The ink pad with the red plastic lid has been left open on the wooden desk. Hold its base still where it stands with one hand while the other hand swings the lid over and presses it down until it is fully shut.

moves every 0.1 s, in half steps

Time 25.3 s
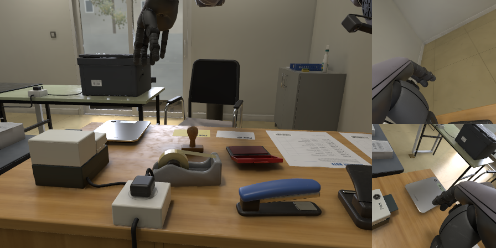C516 R478504403494599484457512589096t515488623i526605624m505606625r484606622l460602603e517457464 L588524344493599490480509598096t515512623i526395624m505394625r484394622l460398603e616454447

hold
B500500495
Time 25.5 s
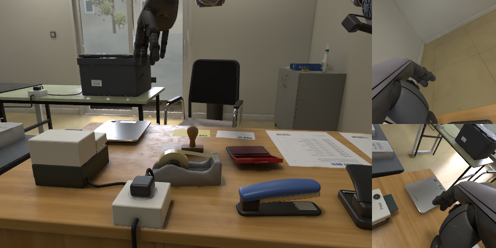C516 R478504403494599484457512589096t515488623i526605624m505606625r484606622l460602603e517457464 L588524344493599490480509598096t515512623i526395624m505394625r484394622l460398603e616454447

B500500482
B500500464
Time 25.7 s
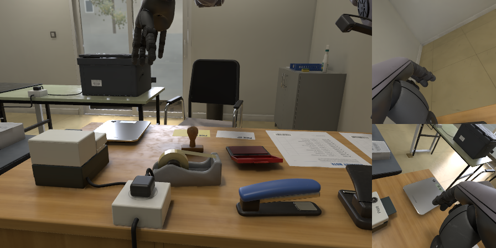C516 R475504406494599484460512591096t515488623i526605624m505606625r484606622l460602603e516457465 L582524344493599490483509598096t515512623i526395624m505394625r484394622l460398603e615454446

B500500449
B500500440
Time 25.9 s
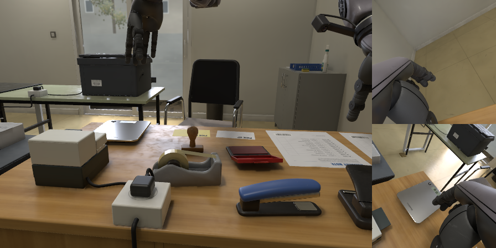C516 R467504415492599485468512594096t515488623i526605624m505606625r484606622l460602603e514457470 L569524344492599491492509599096t515512623i526395624m505394625r484394622l460398603e611454442

B500500437
B500500439
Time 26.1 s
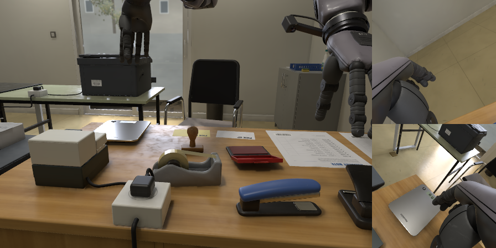C516 R460504426491599486477512597096t515488623i526605624m505606625r484606622l460602603e512457475 L554524345491599491501509600096t515512623i526395624m505394625r484394622l460398603e605454439

B500500447
B500500459
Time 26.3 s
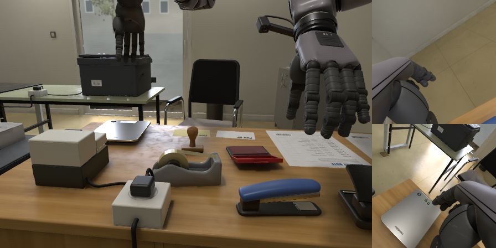C516 R454504435490599486485512598096t515488623i526605624m505606625r484606622l460602603e510457481 L542524347490599492509509599096t515512623i526395624m505394625r484394622l460398603e600454436

B500500476
hold
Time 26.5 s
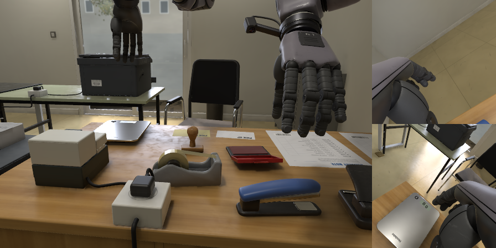C516 R453504438489599487488512598096t515488623i526605624m505606625r484606622l460602603e510457483 L538524348490599492512509599096t515512623i526395624m505394625r484394622l460398603e598454435

hold
hold
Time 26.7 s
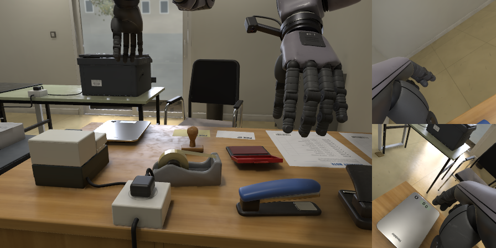C516 R453504437489599487487512598096t515488623i526605624m505606625r484606622l460602603e510457483 L539524347490599492512509599096t515512623i526395624m505394625r484394622l460398603e598454435

hold
hold
R491504502498492504500t500502501i500498501m500497500r500497500l500498501 L503502503496500501500t500498501i500502501m500503500r500503500l500502501
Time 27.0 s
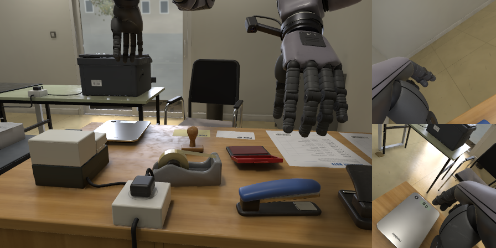C516 R453504437489599487487512598096t515488623i526605624m505606625r484606622l460602603e510457483 L539524347490599492512509599096t515512623i526395624m505394625r484394622l460398603e598454435

R484506505495482507500t500506501i499494501m500494500r501494500l501496502 L505504509493502501500t500494501i499506501m500506500r501506500l501504502
R481510508495470509500t500509501i499491501m500491500r501491500l501493503 L508506516488504502500t500491501i499509501m500509500r501509500l501507503
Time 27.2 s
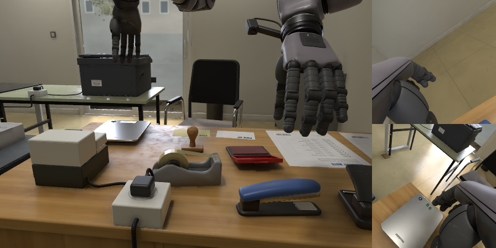C516 R451505438488598484481513597096t515490624i526603625m505604625r484603622l461600604e510457485 L539525348490599490512511599096t515510624i526397625m505397625r484397622l461400604e599455437

R478512505495460512500t500511501i499490500m500489500r501490500l501493503 L510506518483504501500t500490501i499510500m500511500r501510500l501507503
R480510501496456514500t500511500i499490500m500489500r501489500 L511508520483504501500t500489500i499510500m500511500r501511500
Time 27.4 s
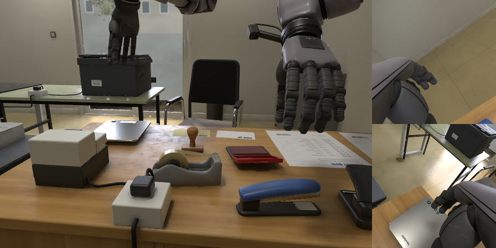C516 R449506438486597480466514593084t515497624i525596626m505597625r485597622l462595606e512459489 L540525350489598484514518597084t515503624i525404626m505403625r485403622l462405606e600456441

R483508498497454515500t500505501i500499500m500499500r500495500l501496502 L510508518484504503500t500490500i499510500m500511500r501511500l501505502
R489508493499454514500t500517500i499492501m500496500r500495500l501495502 L510506518483506501500t500491500i500504500m500502500r500506500l501506502
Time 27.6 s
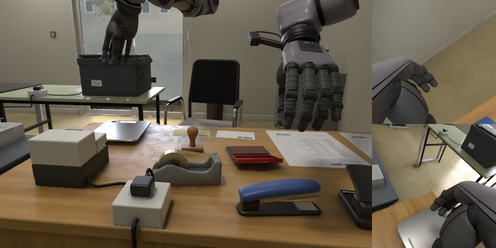C516 R447507438485596478454513588074t515502625i525591626m505592625r485592622l462594607e514460493 L541526351488597480515522596074t515498625i525409626m505408625r485408622l462407607e602458445

R495508494501454514500t500501500i500498500r500499500 L509504521484506500500t500499500i500499500m500501500r500501500l501506502
R496504493504452515500t500504500m500498500r500498500 L509504521486506501500t500499500i500501500m500502500r500501500
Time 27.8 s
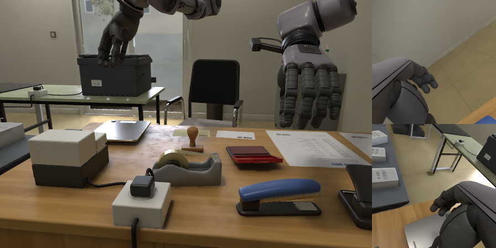C516 R446508437484596475435509575064t515511625i524588626m505591625r485590622l463590609e517460497 L542527354487595472518530594067t515493625i524412626m505410625r486412622l463411609e603459449

R500502490507452515500t501516498i499491499m500492499 L510502518486506501500t500490500i500506500m500504500
R502500490508452516500t500497500i500500499m500499500 L510504518486508501500t501478498i499512500m500507500
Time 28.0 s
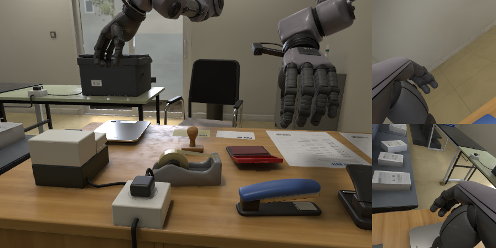C516 R446508436484595475421503562062t515511625i524587626m505590625r485589622l463589609e519461500 L543527355486594467520535592064t515492625i524413626m505413625r486413622l464413609e605460452

R505500491508452516500t500494499i500501500m500499500 L508502519486508501500t500501500i500500499m500501500
R510500490511450517500 L509502521486508499500t500508500i500497500r500501500l500501500
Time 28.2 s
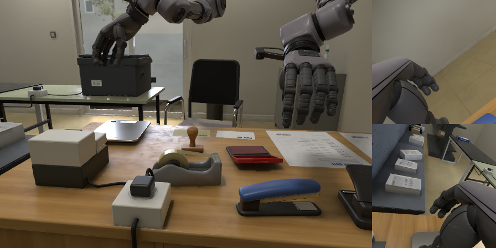C516 R446508435483595475414498551057t515514625i524585625m505587625r485589622l463589609e522461503 L544527357485592464522539590048t516480624i524419626m505416625r486413622l464413609e606460455

R511498488514450520500i500502500 L508502522486510499500
R513498487514452520500 L508502522487510500500
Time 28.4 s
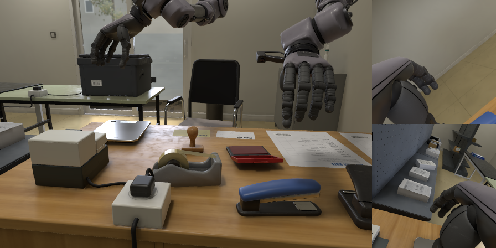C516 R447508434480595477405487528068t515505624i524588626m505588625r485589622l463589609e524461507 L545527360484590459526544586062t515491625i524414625m505414625r486414622l464414609e607461458

R517498486514450520500 L511502522487510500500
R521498488516450520500 L509500521487510500500
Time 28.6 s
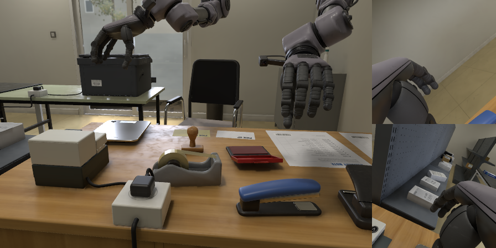C516 R448508432478595478403481514068t515505624i524588625m505588625r485589622l463589609e526461510 L546527361483588456528547583063t515492624i524414626m505414625r486414622l464414609e609461461

R524500488518450522500 L509500521487512500500
R525500487518452522500 L509500521487512500500
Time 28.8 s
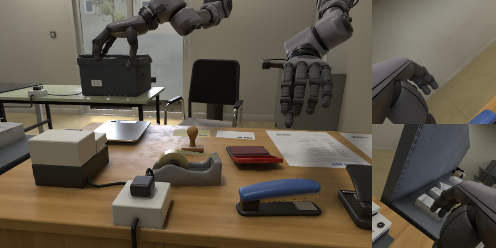C516 R451507431474594481405471489068t515505624i524588625m505588625r485589622l463589609e528461513 L547527364480585452533552579063t515492624i524414626m505414625r486414622l464414609e611461463

R530500489519450523500 L509500524487514500500
R532500489520450525500 L507502525489514499500
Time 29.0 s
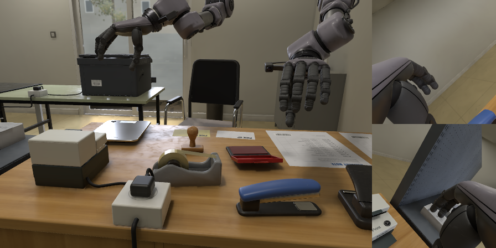C516 R453507430470594482410466474068t515505624i524588625m505588625r485589622l463589609e531460516 L547527366478583449536555575063t515492624i524414626m505414625r486414622l464414609e613461465

R535502489520450525500 L509502524489514499500
R537504488520450525500 L508502522489514499500
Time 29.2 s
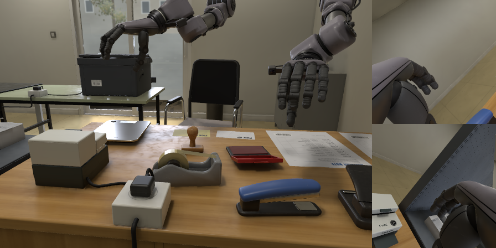C516 R458507428463591484424460450068t515505624i524588625m505588625r485589622l463589609e532460519 L549527369475581446541559569063t515492624i524414626m505414625r486414622l464414609e615461467

R538508490520450525500 L508502522489514499500
R542510491522448526500 L509502524489516499500
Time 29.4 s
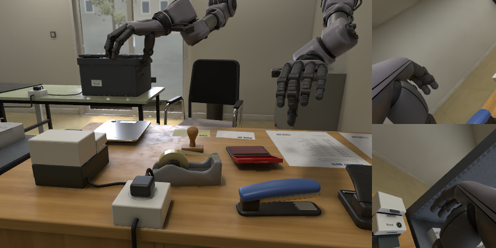C516 R462508427457589484439458433068t515505624i524588625m505588625r485589622l463589609e534459521 L549527372473578444545562565063t515492624i524414626m505414625r486414622l464414609e617461469

R546512493523448528500 L509502524490518498500
R546514493520450528500 L509504524490518498500
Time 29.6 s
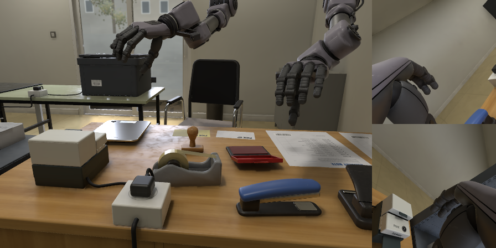C516 R467509426451585482458459419068t515505624i524588625m505588625r485589622l463589609e535459524 L550527374470576443550564559063t515492624i524414626m505414625r486414622l464414609e619461470

R547518495520448528500 L507504525492518499500
R552524497520446528500 L509506524493518498500
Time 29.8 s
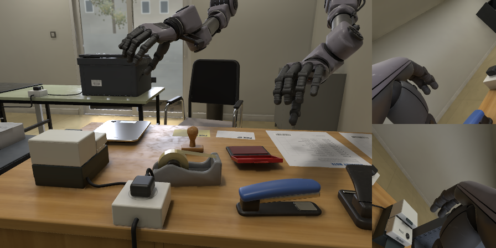C516 R472510425445581479480462410068t515505624i524588625m505588625r485589622l463589609e536458527 L551527377466574442554565553063t515492624i524414626m505414625r486414622l464414609e621461471

R550526498519448526500 L509508521495518497500
R543524499516456523500e484498521 L508508519495514497500
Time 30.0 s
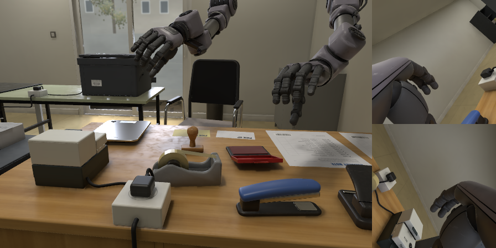C516 R477513425441577473502468405068t515505624i524588625m505588625r485589622l463589609e535458529 L552528380463574443559566547063t515492624i524414626m505414625r486414622l464414609e622461472

R537524501513466515500e487500516 L505506516496512498500
R531524503511468514500e504498505 L504506515497512500500
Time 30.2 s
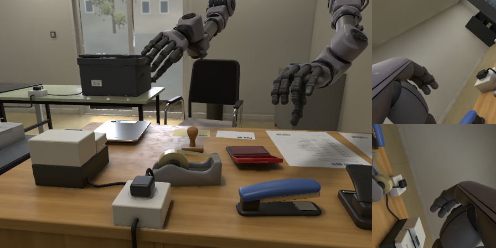C516 R482515425440574469517474405068t515505624i524588625m505588625r485589622l463589609e534457531 L552529382461573444561566543063t515492624i524414626m505414625r486414622l464414609e623461472

R537526501511462517500 L507508515496512498500
R552536501514452520500 L508512519496516495500
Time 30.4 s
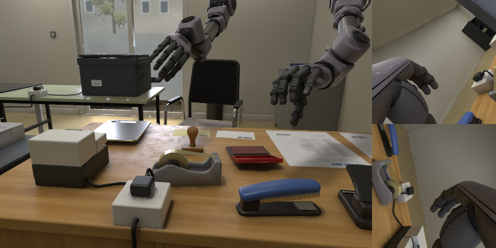C516 R486518424440571464532480407068t515505624i524588625m505588625r485589622l463589609e535457531 L553530383459572444564566539063t515492624i524414626m505414625r486414622l464414609e625461472

R559546506516446523500 L507514525497520497500
R563552508516442523500 L509516526497520497500
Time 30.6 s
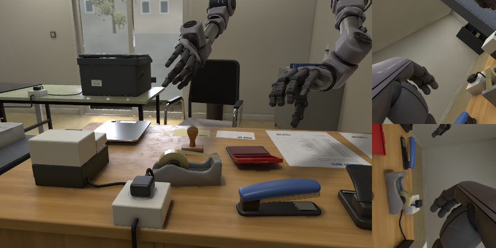C516 R492522425442568456551489415068t515505624i524588625m505588625r485589622l463589609e534457531 L553531386456572446567566534063t515492624i524414626m505414625r486414622l464414609e626461471

R568556507514442520500 L510518525499520496500
R567560510512440518500 L509520526500520497500
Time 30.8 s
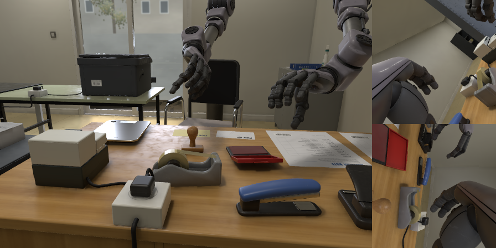C516 R500528425447566447569498428068t515505624i524588625m505588625r485589622l463589609e533457531 L555533389454573449571565528063t515492624i524414626m505414625r486414622l464414609e627461471

R570564510511440514500 L510522525502520496500
R574568512513440510500 L510524525502522496500
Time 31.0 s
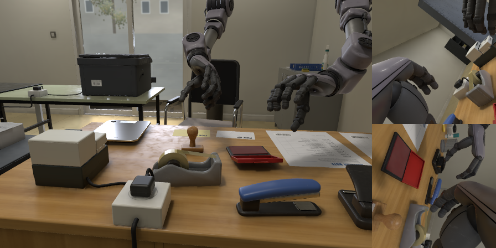C516 R508535426456565439584506446068t515505624i524588625m505588625r485589622l463589609e532458529 L556536392451573453574564523063t515492624i524414626m505414625r486414622l464414609e628461470

R574570512512442505500 L509524524502520496500
R574570512510442502500 L509524524505518496500
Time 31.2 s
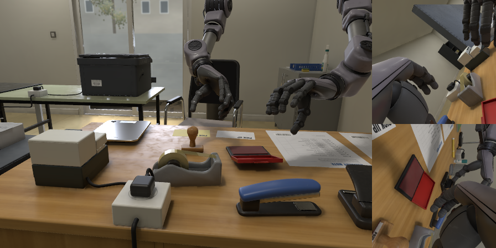C516 R517543427468567433593511466068t515505624i524588625m505588625r485589622l463589609e530459525 L556538395449574457576563517063t515492624i524414626m505414625r486414622l464414609e628461468

R569560508509448498500 L508522522505518496500
R563550505508456494500 L508520519505516496500
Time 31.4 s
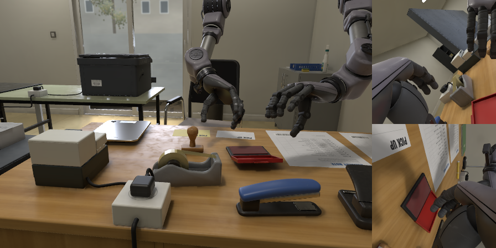C516 R525550428481569430598512485068t515505624i524588625m505588625r485589622l463589609e528460520 L557541398447576462578561513063t515492624i524414626m505414625r486414622l464414609e629461467

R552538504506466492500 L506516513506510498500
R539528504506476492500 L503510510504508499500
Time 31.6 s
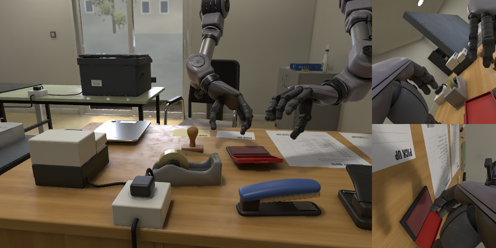C516 R530553429490570429599510496068t515505624i524588625m505588625r485589622l463589609e526461515 L558542399446577465579560511063t515492624i524414626m505414625r486414622l464414609e628461465

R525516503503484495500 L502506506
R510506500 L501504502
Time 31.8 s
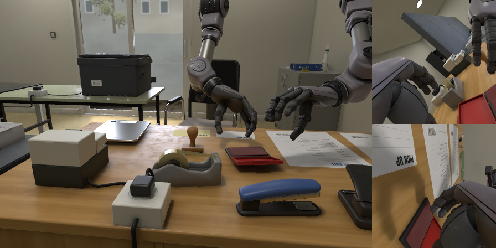C516 R535556429498572430600507504068t515505624i524588625m505588625r485589622l463589609e525461511 L558543400445577468579560510063t515492624i524414626m505414625r486414622l464414609e628461464

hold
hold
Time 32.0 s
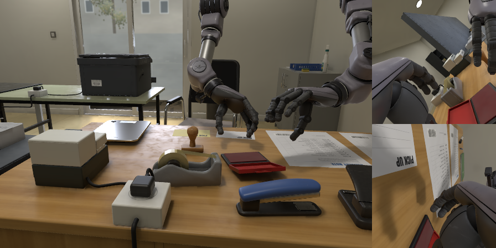C516 R535556429499571430600507506068t515505624i524588625m505588625r485589622l463589609e525461511 L558544401445577468579560510063t515492624i524414626m505414625r486414622l464414609e628461464

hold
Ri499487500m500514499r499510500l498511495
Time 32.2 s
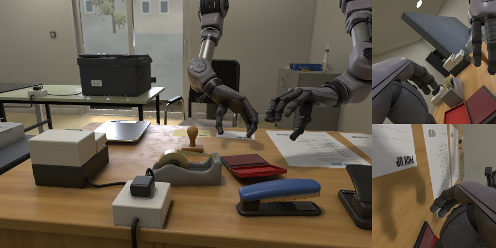C516 R535556429499572430600507506068t515505624i524588625m505588625r485589622l463589609e525461511 L558544401445577468579560510063t515492624i524414626m505414625r486414622l464414609e628461464

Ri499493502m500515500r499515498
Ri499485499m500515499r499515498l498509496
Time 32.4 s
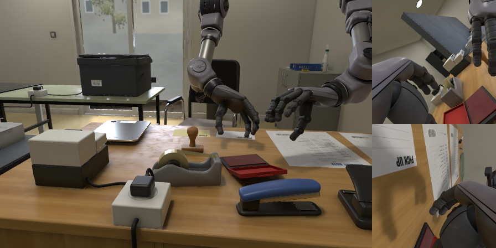C516 R535556429499572430600507506070t515505624i523580626m505599625r485597622l461597606e525461511 L558544401445577468579560510063t515492624i524414626m505414625r486414622l464414609e628461464

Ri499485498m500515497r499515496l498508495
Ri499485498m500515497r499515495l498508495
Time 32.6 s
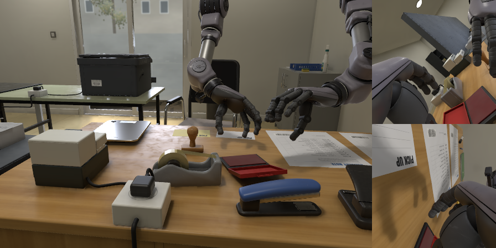C516 R535556429499572430600507506070t515505624i523576626m505604625r484604620l461600604e525461511 L558544401445577468579560510063t515492624i524414626m505414625r486414622l464414609e628461464

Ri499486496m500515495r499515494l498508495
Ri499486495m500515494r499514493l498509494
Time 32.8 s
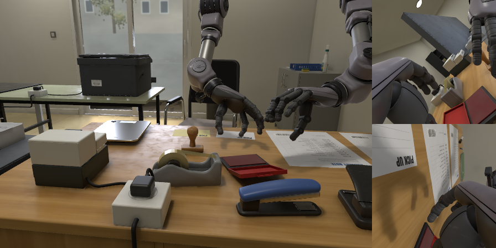C516 R535556429499572430600507506071t515505624i522564624m505617622r483616616l459606600e525461511 L558544401445577468579560510063t515492624i524414626m505414625r486414622l464414609e628461464

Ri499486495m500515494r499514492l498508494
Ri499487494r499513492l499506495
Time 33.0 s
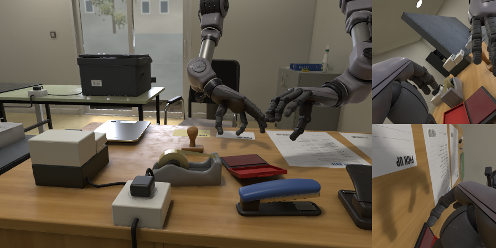C516 R535556429499572430600507506071t515505624i521554620m505626618r482625612l458612596e525461511 L558544401445577468579560510063t515492624i524414626m505414625r486414622l464414609e628461464

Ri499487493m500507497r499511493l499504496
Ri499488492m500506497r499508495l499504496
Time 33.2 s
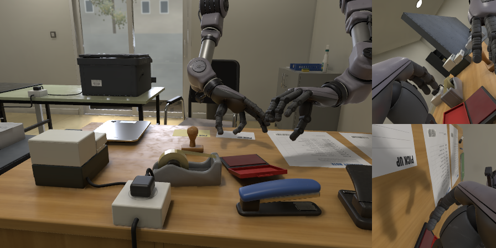C516 R535556429499572430600507506069t515505624i521546616m505632616r481633607l457615594e525461511 L558544401445577468579560510063t515492624i524414626m505414625r486414622l464414609e628461464

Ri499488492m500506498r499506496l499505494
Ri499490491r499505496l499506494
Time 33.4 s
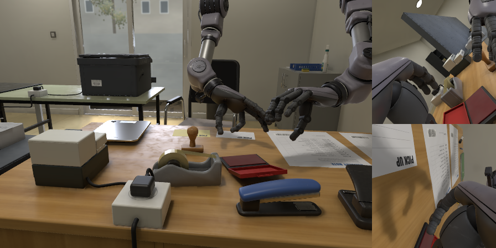C516 R535556429499572430600507506068t515505624i520541612m505635614r481636605l457617592e525461511 L558544401445577468579560510063t515492624i524414626m505414625r486414622l464414609e628461464

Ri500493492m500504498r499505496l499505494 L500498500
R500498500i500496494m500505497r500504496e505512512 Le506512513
